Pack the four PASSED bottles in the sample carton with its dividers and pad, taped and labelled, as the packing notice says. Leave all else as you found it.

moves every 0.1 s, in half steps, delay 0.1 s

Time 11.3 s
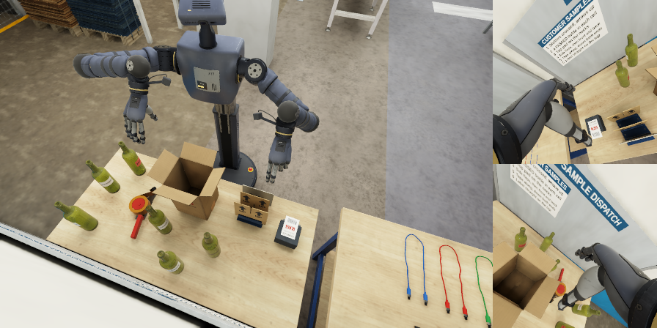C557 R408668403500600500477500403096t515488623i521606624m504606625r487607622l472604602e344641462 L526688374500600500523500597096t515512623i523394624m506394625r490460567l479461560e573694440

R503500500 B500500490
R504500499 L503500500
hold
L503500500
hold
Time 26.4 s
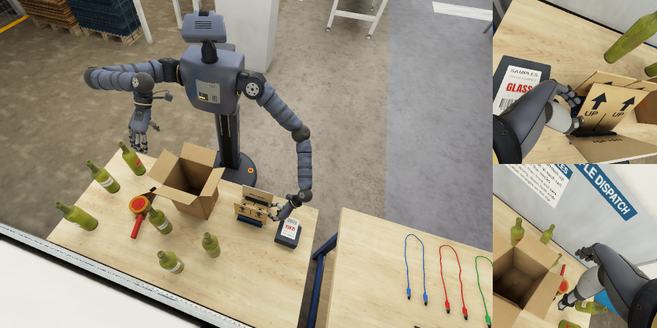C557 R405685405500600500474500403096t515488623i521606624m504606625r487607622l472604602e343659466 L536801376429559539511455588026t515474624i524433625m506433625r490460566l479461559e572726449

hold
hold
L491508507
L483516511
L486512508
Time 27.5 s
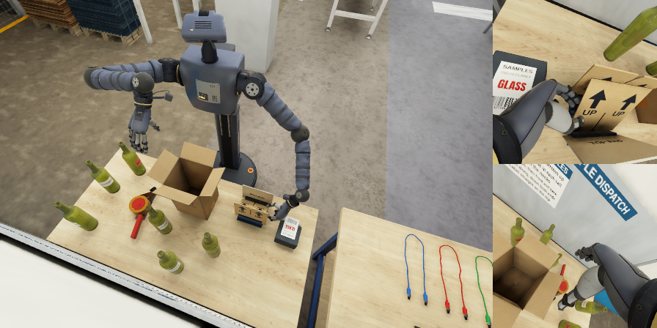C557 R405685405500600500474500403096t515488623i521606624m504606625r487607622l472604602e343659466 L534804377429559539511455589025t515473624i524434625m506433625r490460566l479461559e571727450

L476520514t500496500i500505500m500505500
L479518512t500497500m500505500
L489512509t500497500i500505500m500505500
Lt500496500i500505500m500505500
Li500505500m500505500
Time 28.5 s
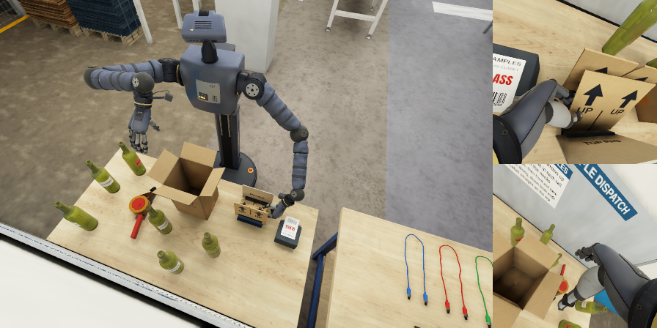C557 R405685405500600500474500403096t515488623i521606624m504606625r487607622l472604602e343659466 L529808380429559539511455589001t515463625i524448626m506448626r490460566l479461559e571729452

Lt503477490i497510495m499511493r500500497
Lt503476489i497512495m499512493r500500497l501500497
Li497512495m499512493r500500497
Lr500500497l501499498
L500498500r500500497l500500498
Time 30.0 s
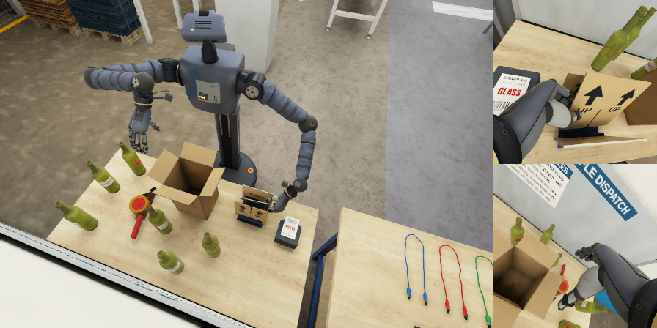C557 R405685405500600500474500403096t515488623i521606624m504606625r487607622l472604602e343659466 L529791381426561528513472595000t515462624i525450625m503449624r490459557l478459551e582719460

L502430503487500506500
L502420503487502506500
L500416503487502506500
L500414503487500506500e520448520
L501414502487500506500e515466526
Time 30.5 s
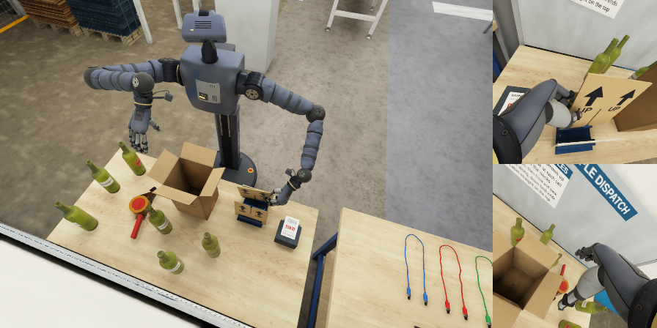C557 R405685405500600500474500403096t515488623i521606624m504606625r487607622l472604602e343659466 L529771382424561520514485598000t515462624i525450625m503450624r490457556l478458551e589705465

L500420500489500506500e511482530
L501434502491500505500e508490527
L501452502492500503500e506496523
L501474502e501504512
hold
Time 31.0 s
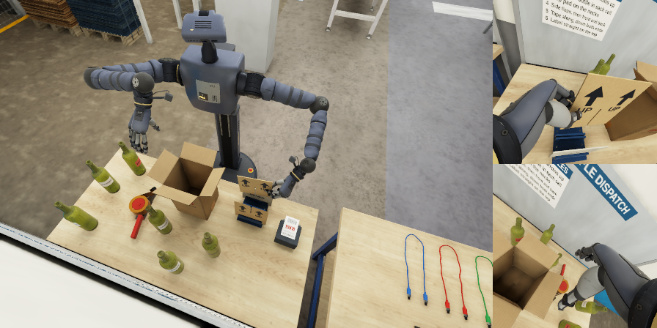C557 R405685405500600500474500403096t515488623i521606624m504606625r487607622l472604602e343659466 L529752382421560514514495599000t515462624i525450625m503450624r490457556l478458551e592699472

L500498500t501475489i494513494m502512494
hold
Li497512494m500510495
R498490501e500490500 L500490500t503475489i502510496m498507497e500490500
R498474501e500474500 L500474500m498508496e500474500
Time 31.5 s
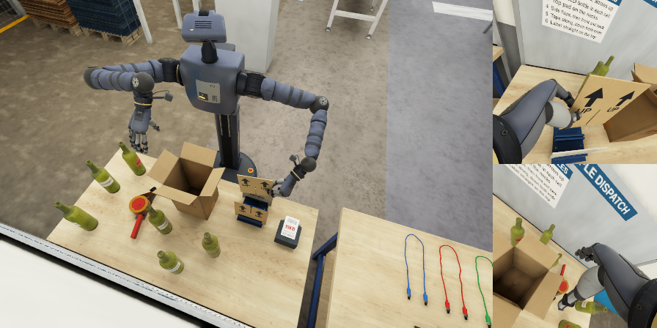C557 R405685405500600500474500403096t515488623i521606624m504606625r487607622l472604602e343659466 L529750382421560514515496599000t513462624i519450625m507450625r490457556l478458551e592699473

R500458500e500460500 L500460500i498511495m500510494e500460500
R501450502e502454499 L500450500e501456502
R500448503e503454500 L500448500e501456502
R498456501e500458500 L498454501e501460502
R500458500e500460500 L498458501t504475489m497510495e500458500
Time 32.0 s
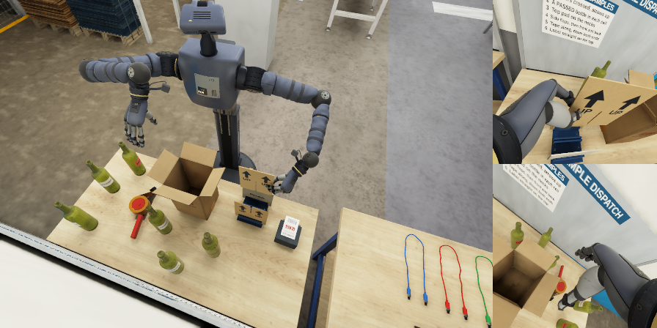C557 R405674405500600500474500403096t515488623i521606624m504606625r487607622l472604602e343648466 L530739382421560514515496599000t513462624i523450625m508448625r490457556l478458551e592690473

R500464500e500462500 L500464500e500460500
R500478500e497468500 L500478500e499466498
hold
Lt505476489m498511494
hold
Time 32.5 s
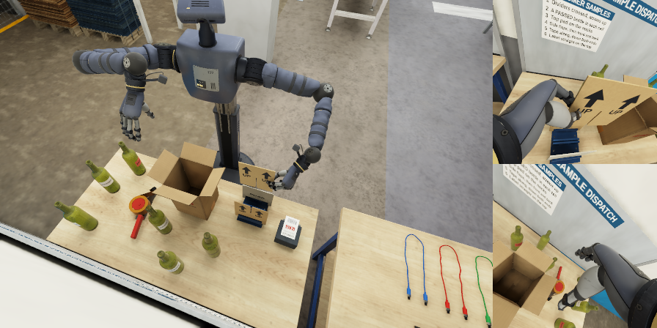C557 R405667405500600500474500403096t515488623i521606624m504606625r487607622l472604602e342640466 L529732382421560514515496599000t513461624i522450625m507448625r490457556l478458551e592681472

L500498500
hold
hold
Ri501500500r500494501l500499500
Ri502500500m501500500r500467498l502482507
Rm502500500r502439474l505451500 Lm498512493
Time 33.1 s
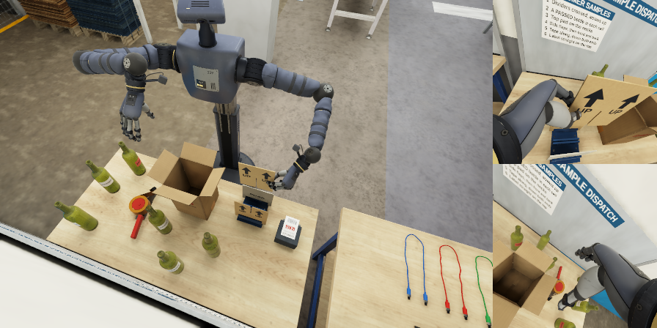C557 R405667405500600500474500403096t515488623i521606624m504606625r487605622l472604602e342640466 L529732382421560514515496599000t514461624i523450625m507448625r490457556l478458551e592681473

Ri502500500m502500500r502447453l507438474
Rr504472453l505458452
Rl503486463
Rr500499492l500502483
Rr500500498l500501496
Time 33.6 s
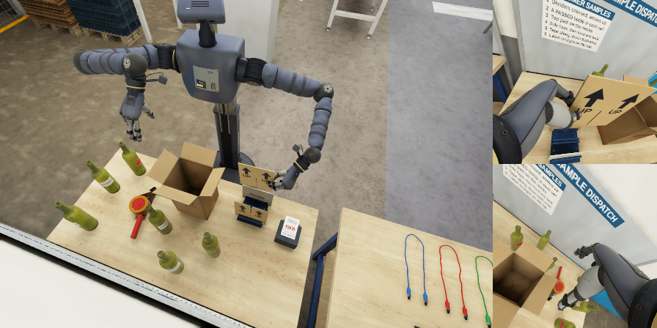C557 R405667405500600500474500403096t515488623i524605624m506606625r490540571l478538565e342640466 L529732382421560514515496599000t514461624i523450625m507448625r490457556l478458551e592681473

Rr500500498l500501497 L496492498498502501500t506476489i498510495
Rr500501496l501500498 L485476497497504505500
L472456494496506511500
L461438490495510517500e494520489
L452428487493512521500e489536486
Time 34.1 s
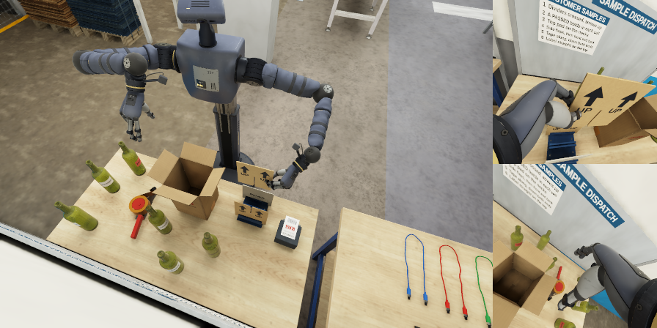C557 R405667405500600500474500403096t515488623i524605624m506606625r490540567l479539560e342640466 L526727381419557515517498598000t514461624i523449625m507448625r490457556l478458551e591681472

L443426486490514523500e484540477
L435432485490514523500e476552470
L424444481491514525500e466564460
L416460477490514526500e456568451
L409476475490514526500
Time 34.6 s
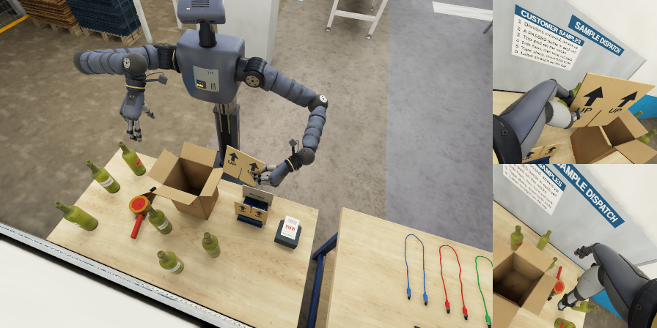C557 R405667405500600500474500403096t515488623i524605624m506606625r490540566l479539560e343640466 L510708378411541522529511595000t514461624i523449625m507448625r490457556l478458551e586694465

L405488476491514525500m498513493
L402496476490514523500
L402500476490512523500
L400502477492512522500i497512495m503510494
L404502479492512522500e415544450
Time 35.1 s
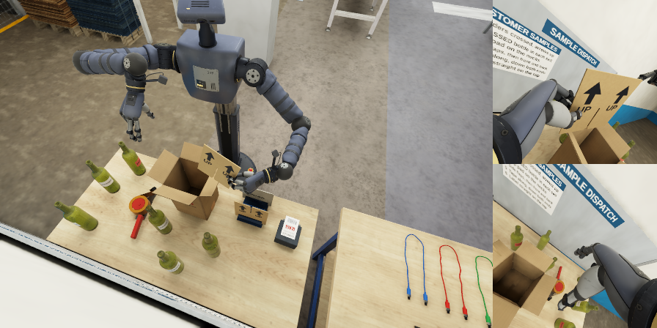C557 R405667405500600500474500403096t515488623i524605624m506606625r490540566l479539560e342640466 L483705371408522532538527589000t515461624i523448625m502451624r490457556l478458551e567713449

L411502478492512519500e416534454
L424500481492510516500e422528462
L443500486494506512500e439518474
L465500492496502508500t503476490i498514494
R501498502 L486500498
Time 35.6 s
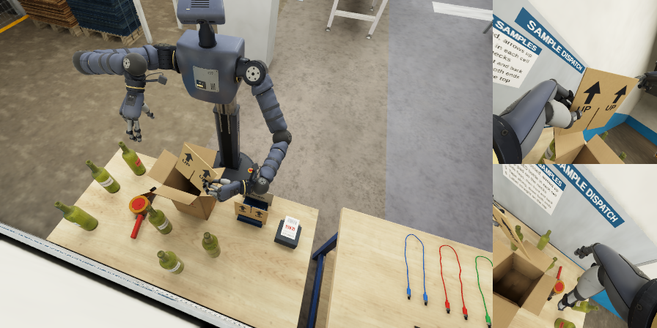C557 R405667405500600500474500403096t515488623i524605624m506606625r490540566l479539560e343640466 L461705366409510541541539582000t515461623i523447626m502451624r490457556l478458551e545722438

hold
hold
hold
R508504497493500495500t500507501i500490501m500492500
R516510495487502490500t500512501i500485501m500488500 Lt502475489m503510494
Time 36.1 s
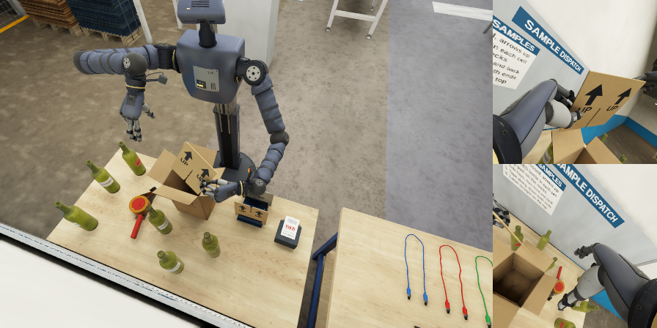C557 R405667405500600500474500403096t515488623i524605624m506606625r490540566l479539560e343640466 L460705366409509541541540582000t515462624i525449625m502451624r490457556l478458551e543723438

R523514494482504484500t500512501i500487500m500488500
R529518492478504479500t500512500i500489500m500488500
R535520490474502477500t500513500i500488500m500488500
R537520489471504477500t500512500i500488500m500488500
R537522489473504475500t500512500i500488500m500488500 Lt501475489i495513494m503511493
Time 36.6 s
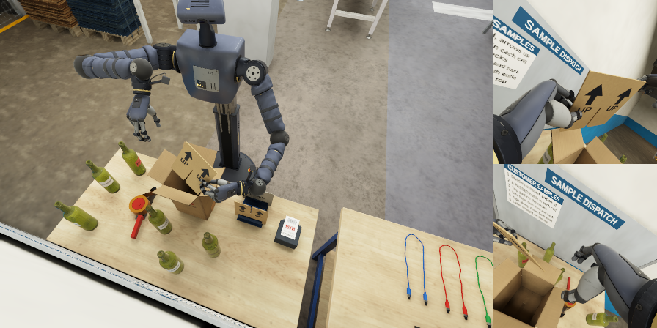C557 R413671402515597482471487405064t515506624i524584626m506587625r490540566l479539560e340646466 L460705366409509541541540582000t515462624i525449625m502451624r490457556l478458551e543723438

R537524489473504475500t500511500i500488500m500488500
R537522489471504477500t500510500i500495500m500488500
R537522489471504477500t500509500i500495500m500495500 Lm499510495
R537524489473504475500t500503500m500496500e507542487
R537524489473504475500t500503500
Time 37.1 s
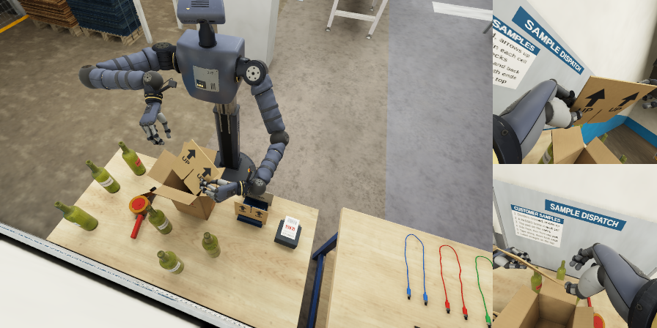C557 R424676398534584457462471412032t515523625i524570626m506570625r490540566l479539560e340657464 L459705366409509541541540582000t515462624i526451625m506449625r490457556l478458551e543723438

R535522490474502477500t500506499i499496499m500495499r500500499l500500499 Lm500512493
R533520490475502479500t500502500i499500500m500499500r500499500l500500499
R524516491479504483500i500501500l500499500 Lm501513492
R516512495486502488500l500500501 Li494512494m503514491
R509506498t500499500r500501500 Lm501512493
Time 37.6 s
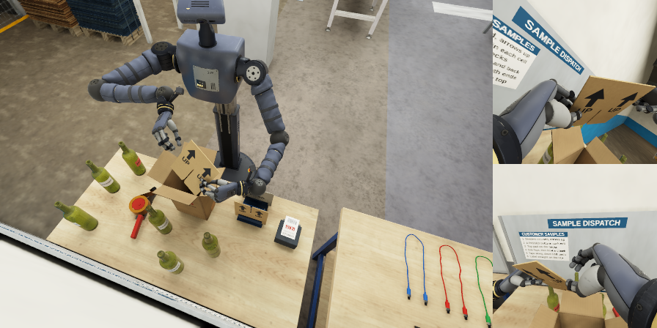C557 R433681394548563439453460421025t515527624i523567625m506567625r490540566l479539559e343671460 L459705366409509541541540582000t514462624i526451624m504449625r490457556l478458551e543723438

Lm497508496
hold
hold
R511510494495500504500 Lt503475489m499513493
R519518488491500505500
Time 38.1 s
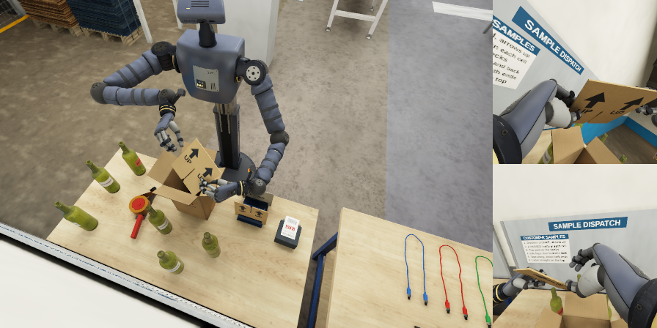C557 R434682394549561438452459422026t515526624i524567625m506567625r490540566l479539560e344673459 L459705366409509541541540582000t514462624i526452624m506448626r490457556l478458551e543723438

R515514490
R506506498498500501500 Lt504474489m497510495
hold
L498498501500502500500
R498498501 Lm498512493
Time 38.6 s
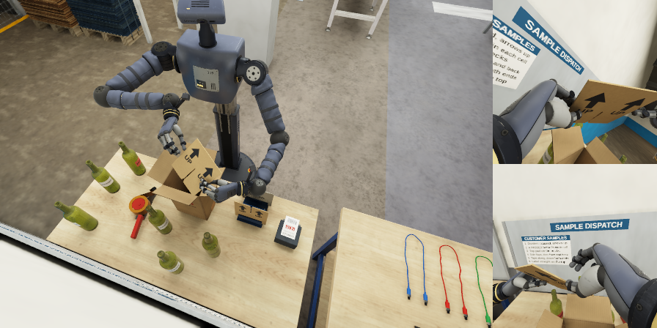C557 R437684392548559435453455424026t515526624i524567625m506567625r490540566l479539560e347676457 L460705366409509541541540582000t514462624i526452624m507447626r490457556l478458551e543723438

L500500500
hold
hold
R511510494495500504500t500505500i500495500m500495500e508502491 Lt505474488
R519520488491500507500e522508483
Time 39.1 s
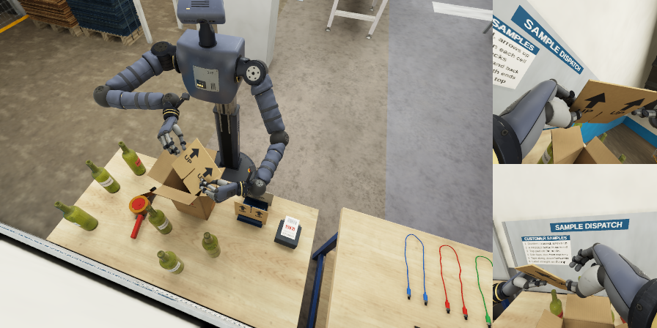C557 R437684392548559435453455424026t515526624i524567625m506567625r490540566l479539560e347676457 L460705366409509542541540582000t514462624i526452624m508448626r490457556l478458551e543722437

R523524484489500509500t501504500i500495500m500495500e524514481
R525526483491500507500t502502501i500495500m500495500
R517520486t502502501i500495500m500495500
Rt500504500i500495500m500494500
Rt500505500i500495500m500494500 Lt507475488m497513493
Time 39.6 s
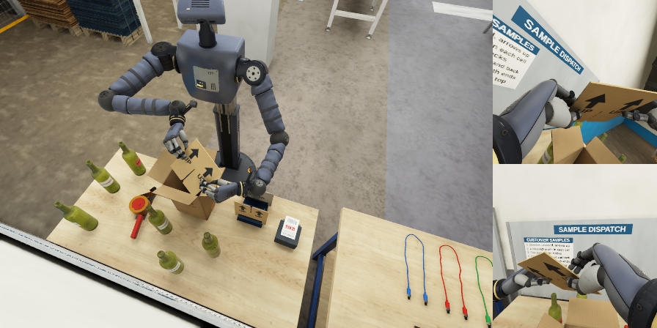C557 R442689389545557431456447428012t515533625i524559626m506559626r490540566l479539560e352678453 L460705366409509541541540582000t514461624i526451624m508447625r490457556l478458551e543723437

Rt500505500i500495500m500494500
Rt500505500i500494500m500495500 Lm500515491
Rt500506500 Lm503516490
Rt500506498i499497499m500497498l500500499
Rt501515494i498494497m500494496r500500497l500500497 Lm501514492
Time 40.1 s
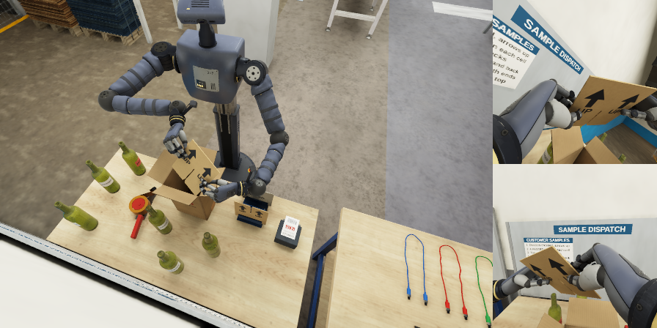C557 R441689389544557431456447428000t515537625i524553626m506552626r490540566l479539560e352679453 L460705366409509541541540582000t515462624i526451624m504449625r490457556l478458551e543723437

Rt503522490i497490495m499490494l501500497 Lm499512493
Rt503523490m499489494r500500497
Ri497488495m499488494r500500497l501501497
hold
Rr500500497l500500498 Lt504480492i494510495m499509495
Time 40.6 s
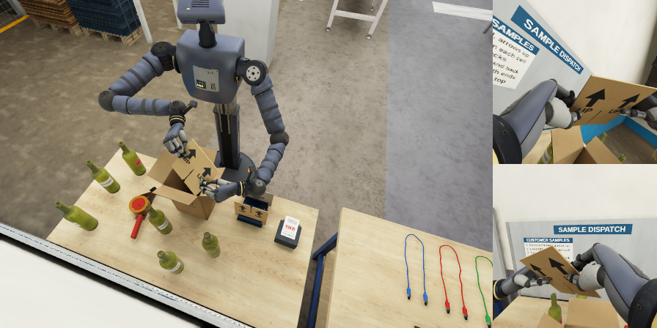C557 R441689389544557431456447428000t516540624i524553625m508552625r490540562l479540556e352679453 L459704366409509542541540582000t516462624i526451624m506449625r490457556l478458551e543723437

Ri497489495r500500497l500500498 Lt501493498i498503499m500503499
L500500500t500501500i501500500m500499500
Rr500501497l500501498 Lt501502500i502498500m500498500
Lt500503499i501497499m500497499
Lt500504500i501496500m500496500
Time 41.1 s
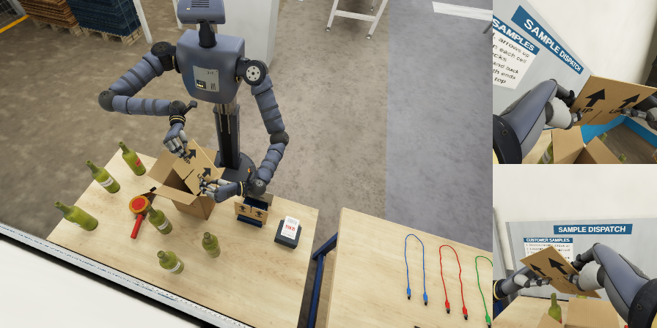C557 R441689389544557431456447428000t516539624i524552625m509551625r490541558l479540553e352679453 L460705366409509542541540582001t515464624i526449625m506447625r490457556l478458551e543723437

Rt502523490r500501499l500501499 Lt500512500i501486500m500487500r500502504l500502503
Lt500510501i499487501r500501504l500501504
Lt500506500r500502507l500501504
Ri497490496m496488493r499501499 Lt499500500i498496500r500500504
Lt500499500i498498500r500500503l501502504
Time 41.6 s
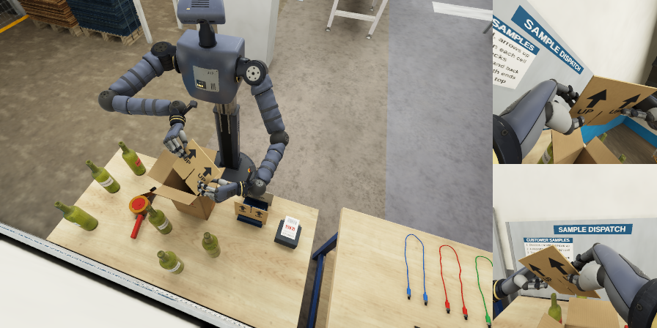C557 R441689389544557431456447428000t516539624i524552625m509551625r490542556l478542551e352679453 L460705366409509541541540582026t515475624i526435625m506434625r490459561l478459554e543723437

L503500500r500500502
Ri498488495m500489494 L504500499r500500502l501501503
L519498492r500500502
L533496484r500501501l500500501
L545496480r500501501
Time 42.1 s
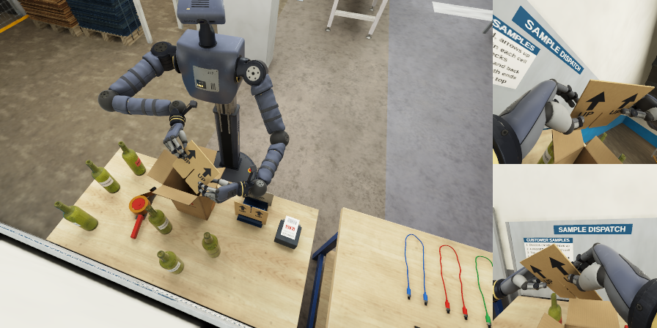C557 R441689389545557431456447428000t515540624i524553626m504551625r490543556l478542551e352679453 L461704365409509542541540582026t515474624i524433625m506433625r490459565l479461559e544722437

L551494480
L554488488498498497500
L560482496494494492500
L576472509489492486500e566470519
L589460519485490481500
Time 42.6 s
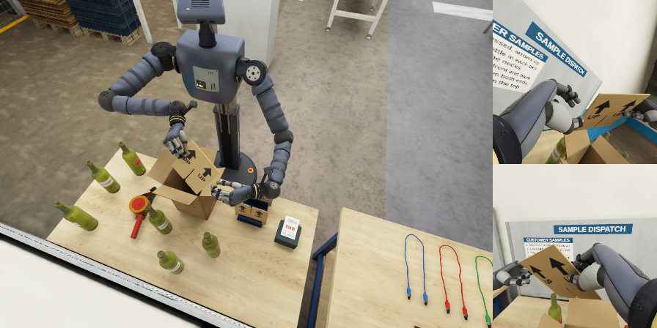C557 R441689389545557431456447428000t515540624i524553626m504551625r490543556l478542551e352679453 L475702361409512539541541582026t515474624i524433625m506433625r490460566l478461559e549719437

L597456523483488478500
L595456524481488476500
L584454526480488475500
L565452528479486473500
L532454531479486473500e563438545
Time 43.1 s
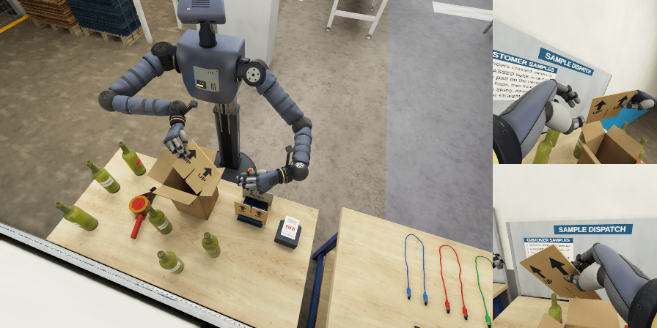C557 R442689389545557431456447428000t515540624i524553626m504551625r490543556l478542551e352679453 L500692366410536525540545579026t515474624i524433625m506433625r490460566l478461559e571707447

L499456534479486473500e554436539
Rt502522491 L463458537479486473500
L432462536482486474500
L409468533482486474500
L400470531481488476500
